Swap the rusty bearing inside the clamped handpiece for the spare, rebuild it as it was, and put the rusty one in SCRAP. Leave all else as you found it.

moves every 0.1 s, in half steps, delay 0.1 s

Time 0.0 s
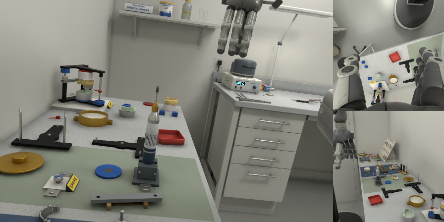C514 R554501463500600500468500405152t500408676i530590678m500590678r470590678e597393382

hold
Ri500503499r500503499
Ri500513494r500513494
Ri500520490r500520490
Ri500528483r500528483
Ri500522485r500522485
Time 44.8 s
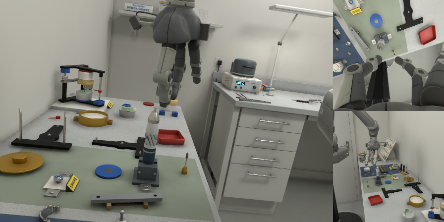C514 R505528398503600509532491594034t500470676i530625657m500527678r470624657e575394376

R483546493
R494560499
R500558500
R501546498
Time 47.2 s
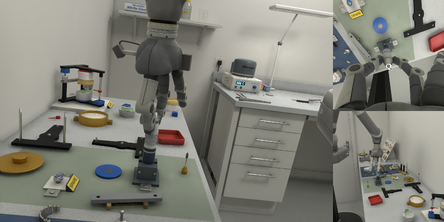C514 R500544395503600508532491594019t500476675i530623659m500518677r470622659e563401385

R500498500500464500500i500492506m500461478r500492506e509500512
R500498500500448500500i500492506r500492506
R500498500500444500500i500492505r500492505
R500498500500444500500i500492505r500492505
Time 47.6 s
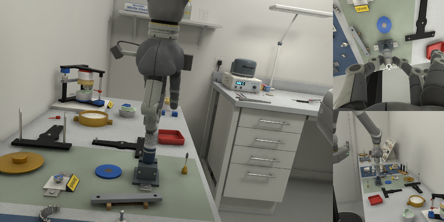C514 R500544395501600509509491599018t500477675i530613666m500518677r470613666e564401387

R500498500500444500500i500493504r500492505
R500498500500434500500i500492504r500492505
R500498500500416500500i500493504r500492504e521504528
R500498500500404500500i500494503r500494503
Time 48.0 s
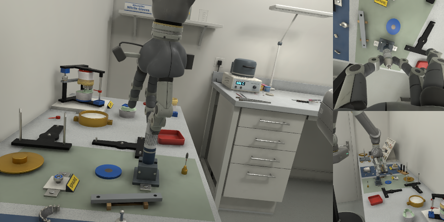C514 R500544395498600508471491595018t500477675i530605671m500518677r470604672e567400389

R499498502500400500500i500495502r500495502
R500498500500400500500
R500498500500402500500i500497501r500497501e530520550
R500498500500404500500
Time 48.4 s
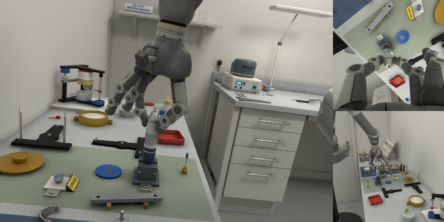C514 R500544395493600505415491552018t500477675i530597675m500518677r470597675e572402397

R500498500498404499500
R500498500498404499500
R500498500500406500500
R500498500500408500500e516534550
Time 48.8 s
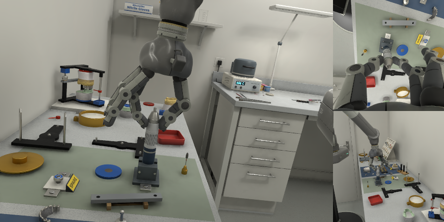C514 R500544395492600497404492472018t500477675i530595676m500518677r470595676e577408408

R500498500500408500500
R500498500500408500500
R500498500500408500500
R500498500500406500500
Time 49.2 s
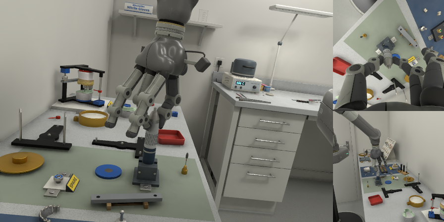C514 R500544395495600493446491416018t500477675i530595676m500518677r470595676e580415418

R500498500500406500500e497532530
R501498498500404500500
R501498498500404500500
R501498498500404500500
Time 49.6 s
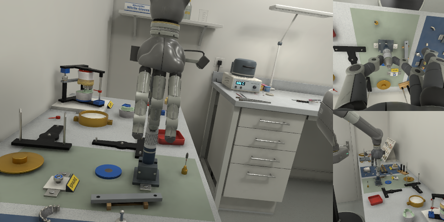C514 R500544395501600491515491401018t500477675i530595676m500518677r470595676e579422424

R500498500500402500500e487518511
R500498500500404500500
R501498498500420500500
R501498498500440500500
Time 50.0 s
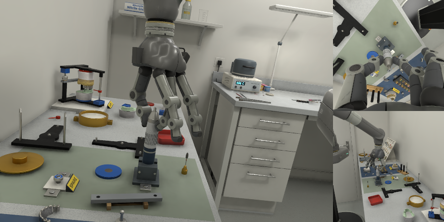C514 R500544395507600494577491437018t500477675i530595676m500518677r470595676e577426427

R501498498500466500500
hold
hold
hold
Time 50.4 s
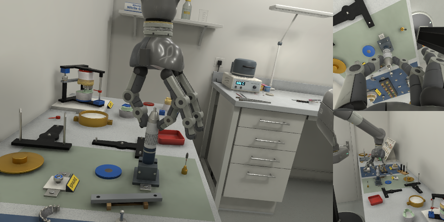C514 R500544395508600496592491462018t500477675i530595676m500518677r470595676e575426427

hold
Rt500513495m500479491
R500498500500502500500t500501500m500499500
Rt500498500m500501500
R500500500500506500500t500498500m500502500
R500500500500524500500t500497500m500503500e504502502
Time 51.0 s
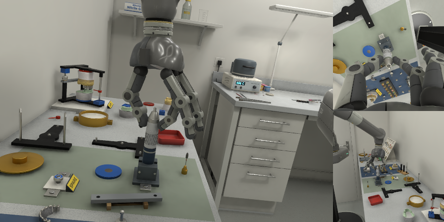C514 R500544395508600496591491460022t500474675i530595676m500520678r470595676e575426426

R500500500500546500500
R500500500500572500500
R503500499500592500500i500505497m500503500r500505497e504466472
R503500499500600500500i500516492m500503500r500517491e498444449
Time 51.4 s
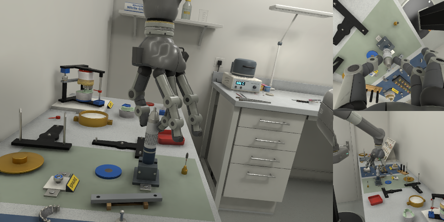C514 R500544395506600493566491426027t500472675i530595676m500522678r470595676e576425426

R500498500500600500500i500517491m500503500r500520488
R498498499500600500500i500516490m500502500r500516490e498456449
R499500502500600500500i500512491r500511492e495454443
R500498500500600500500i500510492m500501500r500508495
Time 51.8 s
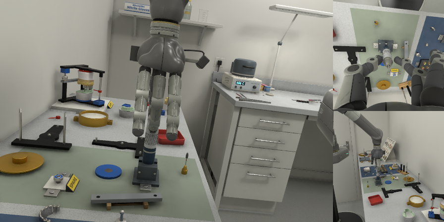C514 R500544395500600491496491400030t500472675i530614666m500526678r470614665e576414415

R501498498500600500500i500508494r500506496
R502500501500600500500i500505496r500505496
R500500500500600500500
R498500499500600500500i500501499r500504496
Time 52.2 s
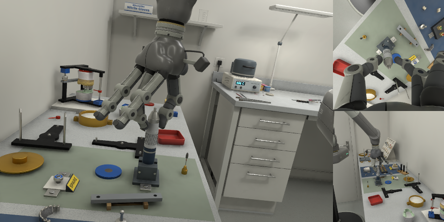C514 R500544395494600494428492432031t500472675i530624658m500526678r470621661e574406404

R500500500500596500500i500503497
R500500500500596500500r500505496
R500498500502596501500e484482455
R500498500502594501500
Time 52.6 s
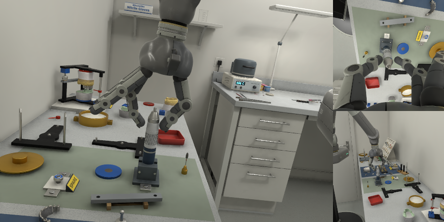C514 R500544395492600500400492499031t500472675i530622659m500526678r470623659e571401392

R502500501500596500500r500501499
R500500500500596500500
R500500500500596500500
R500500500500596500500
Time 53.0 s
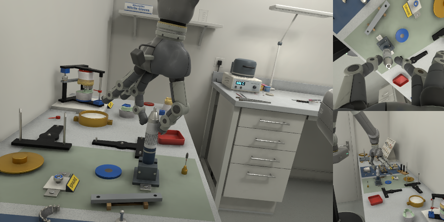C514 R500544395494600506426492567031t500472675i530622659m500526678r470625657e567399384

R500500500502596501500
R500500500502598501500
R501498498500600500500e483502486
R500498500500602500500
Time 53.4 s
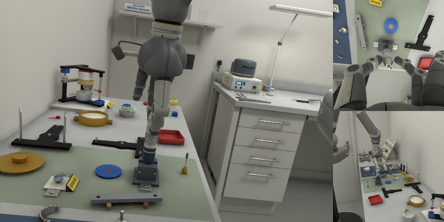C514 R500544395499600509491491599031t500472675i530622659m500526678r470625657e562398377

R502500501500606500500
R500502500500606500500
R501500498500604500500
R500500500500604500500
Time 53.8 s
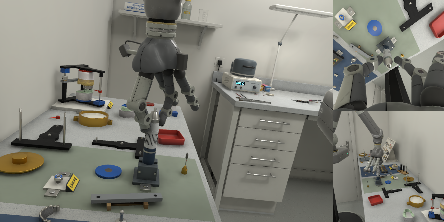C514 R500544395505600507558492581031t500472675i530622659m500526678r470625657e558399374

R500500500500590500500e489506496
R500500500500568500500
R500500500500542500500
hold
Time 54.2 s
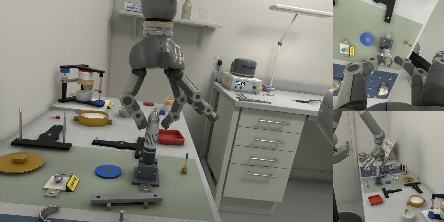C514 R501544395508600502597492523031t500472675i530622659m500526678r470625657e556400373

R500500500501502498500
hold
hold
Ri500502498m500499500
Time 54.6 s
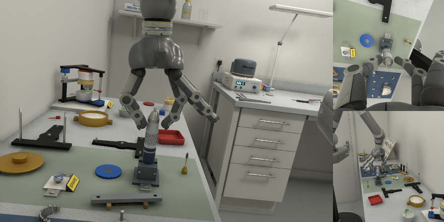C514 R500544395509600502598491519031t500472675i530622659m500526678r470625657e555400372

Rt500504500m500495500
hold
Ri500503497m500495500
Rt500499500m500495500
Rm500495500
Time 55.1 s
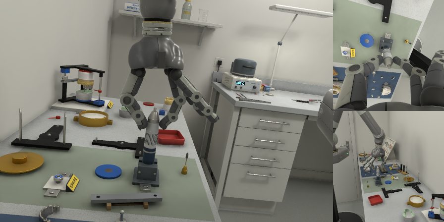C514 R500544395509600502598491520024t500474676i530621660m500521678r470625657e555400372

Rm500495500
Rt500506499i500503497m500493498r500498502
Rt500514495i500499500m500483492r500495505
Rt500521492i500496503m500472486r500493506
Rt500521492i500494505m500471485r500492507
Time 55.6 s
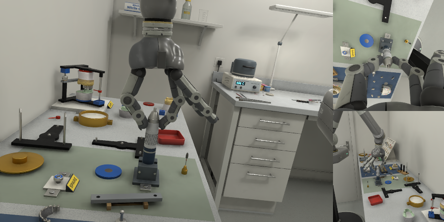C514 R501544395509600502598491520020t500475675i530619662m500518678r470623658e555400372

R500498500499486502500i500495504r500492506
R500498500500464500500i500496503m500471486r500492506
R500498500500436500500r500492506
R500500500500412500500i500497502r500492505
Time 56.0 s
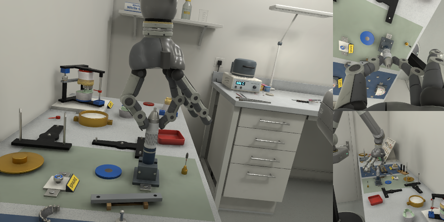C514 R500544395508600503592491538018t500476675i530611668m500518677r470613667e555400372

R500498500500398500500
R500498500500394500500e521496516
R500498500500394500500i500499501r500495503
R500498500500394500500i500498501r500494503
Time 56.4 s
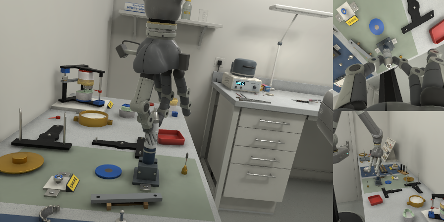C514 R500544395504600508539491592018t500476675i530608670m500518678r470605671e559399375

R500500500500396500500i500499500
R500498500500398500500
R500498500500400500500r500496501
R500498500498402499500e522500530
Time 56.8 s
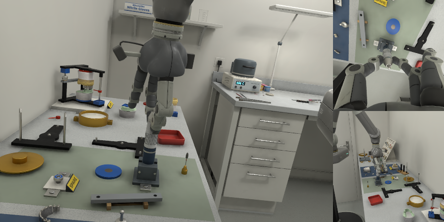C514 R500544395497600509471491595018t500476675i530603674m500518678r470599674e563398378

R500498500498404499500r500496502
R500500500500404500500
R500498500500404500500
R500498500500404500500e523510545
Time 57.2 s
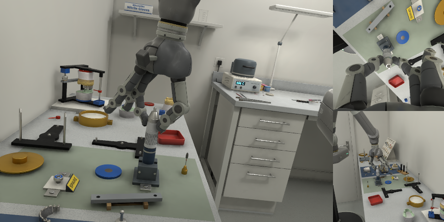C514 R500544395492600504410491542018t500476675i530602674m500518678r470595676e567399384

R500500500500404500500
R500498500500404500500
R500498500498404499500
R500498500498402499500
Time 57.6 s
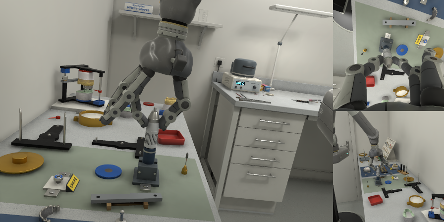C514 R500544395491600499403491479018t500476675i530602674m500518678r470595677e572401394

R500498500500400500500
R501500498500400500500e513530555
R500500500500400500500
R500498500500400500500
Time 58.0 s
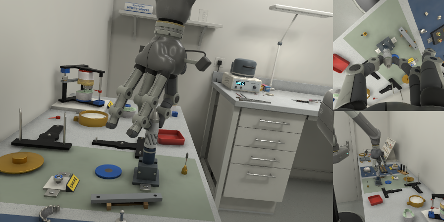C514 R500544395496600492452491413018t500476675i530602674m500518678r470595677e575407406

R501498498500400500500
R500498500500398500500
R500498500500398500500
R500498500500398500500e494526528
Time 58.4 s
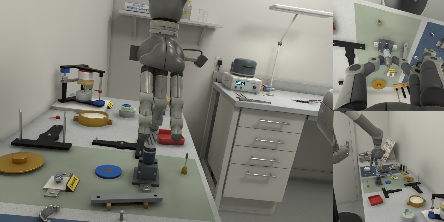C514 R500544395502600491527491404018t500476675i530602674m500518678r470595677e575413414

R500498500500396500500
R500498500500404500500
R500498500500424500500
R500498500500448500500
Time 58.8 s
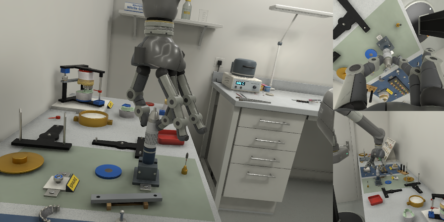C514 R500544395507600495584491447018t500476675i530602674m500518678r470595677e574418419

R500498500500476500500
hold
hold
hold
hold
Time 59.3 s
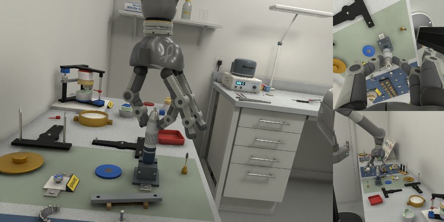C514 R500544395508600496592491462018t500476675i530602674m500518678r470595677e573419420

Rt500512496i500504498m500481492
R500498500500502500500t500502499i500501500m500497499
Rt500499500m500501500
R500500500500506500500t500498500m500502500
R500500500500526500500t500497500m500503500e504500500
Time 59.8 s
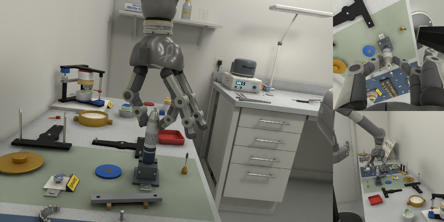C514 R500544395508600496592491461021t500475675i530602674m500519678r470595677e573419420

R500500500500550500500t500496500
R502500501500576500500i500506497m500505500r500505497
R503500499500594500500t500499500i500508495r500509496
R501498498500602500500t500501500i500509494r500517491e510480482
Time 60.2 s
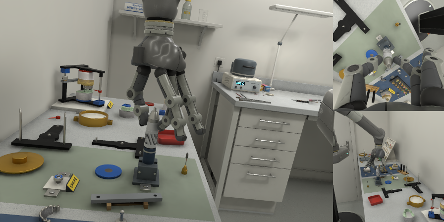C514 R500544395506600494572491431028t500471675i530601674m500523678r470595676e574418418

R500500500500604500500i500511492r500519489
R500500500500604500500t500500501i500510493m500501500r500514490
R500500500500602500500i500511491r500510492
R501500498500602500500i500511491r500509493
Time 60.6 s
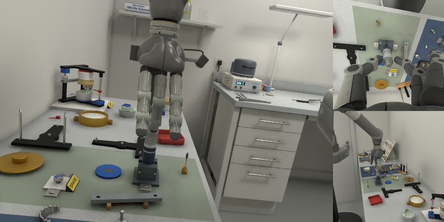C514 R500544395500600491501491400031t500472675i530614666m500526678r470615665e575412413

R500500500500600500500i500505495r500507494e490464442
R500498500500600500500i500508493
R500498500500598500500i500505496r500502498
R500498500500598500500
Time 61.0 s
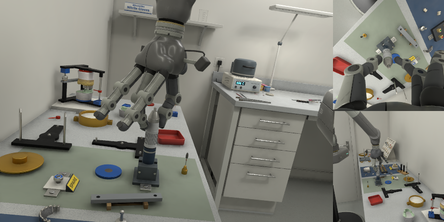C514 R500544395495600493438492422032t500471676i530620661m500526678r470623658e574405401

R500500500500596500500
R500500500500594500500
R500500500500594500500
R502500501500594500500
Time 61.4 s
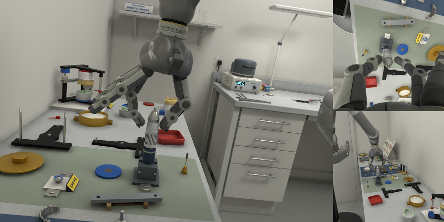C514 R500544395492600499401492494032t500471676i530625657m500526678r470624657e570400390

R500500500502594501500
R500498500502594501500
R501498498500594500500
R500500500500596500500e482498479
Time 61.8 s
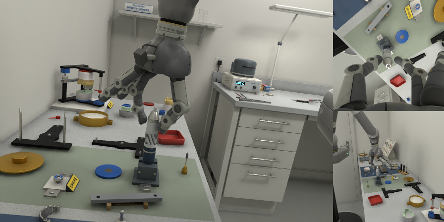C514 R500544395493600505421491561032t500471676i530625657m500526678r470624657e566398381

R500500500500598500500
R500500500500600500500
R500500500500604500500
R500500500500606500500
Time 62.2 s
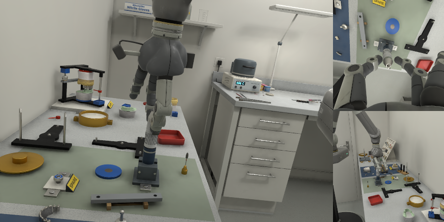C514 R500544395499600508485492598032t500471676i530625657m500526678r470624657e562398376

R500500500501610498500
R500500500501612498500
R501500498500614500500e484506491
R500500500502606501500
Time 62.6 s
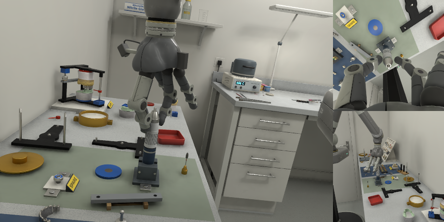C514 R500544395506600506563491577032t500471676i530625657m500526678r470624657e557399372

R502500501500584500500
R500500500500558500500
R500500500500528500500
hold
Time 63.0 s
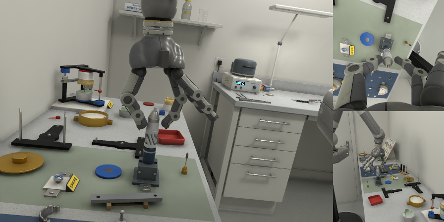C514 R500544395508600502597491522032t500471676i530625657m500526678r470624657e555400370

hold
hold
hold
Rt500506500m500495500
hold
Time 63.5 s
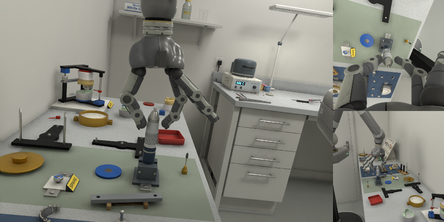C514 R501544395509600502598491520032t500471676i530625657m500526678r470624657e555400370

Rt500506500m500495500
Rt500500499m500494500
Rm500495500
Rm500498500
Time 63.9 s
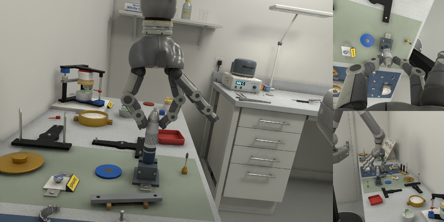C514 R500544395508600502598491520023t500474676i530625657m500520679r470624657e555400370

R500500500t500509498i500498502m500492497r500498502
Rt500518495i500495505m500481492r500493505
Rt500524491i500493506m500471485r500493506
Ri500492507m500470485r500492506
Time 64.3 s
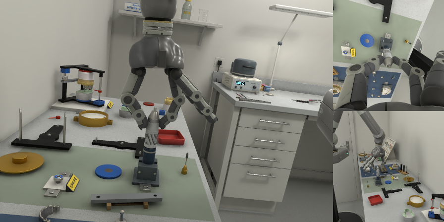C514 R500544395509600502598491520019t500476676i530622660m500519678r470620660e555400370

R502500501500494500500t500522491i500492506m500469485r500492506
R502498501500474500500i500492506r500492506
R502498501500448500500i500492506r500492505
R502498501500420500500i500492505r500492505
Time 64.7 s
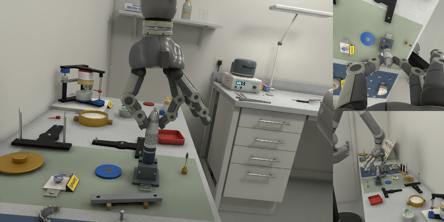C514 R500544395508600503594492533018t500477676i530612667m500518678r470611667e555400371

R502498501500402500500r500492505e516496513
R502498501500394500500i500498501r500492505
R502498501500394500500i500496502r500492504
R500498500502394501500i500495503r500493503
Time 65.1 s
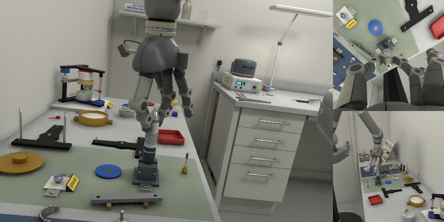C514 R500544395504600507546492588018t500477676i530606671m500518678r470602673e558399373

R500498500500394500500
R499498502500398500500i500496502r500497502
R499498502500400500500e522498526
R499498502500400500500
